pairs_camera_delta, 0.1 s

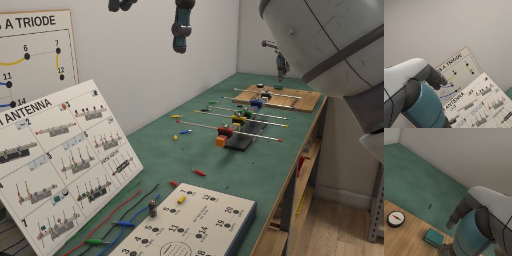R 472 -268 1813, 1 92 40, 45 -36 82, 20, tips 21 30 153, 22 86 155, 9 54 93. L -71 -180 581, -34 75 57, 72 59 -35, 119, tips 21 14 152, 30 -130 154, 6 -130 154. Base. Camera 498, 0 -93 -37

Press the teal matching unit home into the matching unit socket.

R: position x=+0 y=+0 z=+0 rotation rx=+0.1 ry=-0.1 rz=-0.1 thumb thumb_x=+0 thumb_y=-1 thumb_z=+0 index index_x=+0 index_y=+0 index_z=+0 middle middle_x=+0 middle_y=+0 middle_z=+0 | L: position x=+0 y=+0 z=+0 thumb thumb_x=+0 thumb_y=+0 thumb_z=+0 | base forward=+0 left=+0 turn_left=+0.0
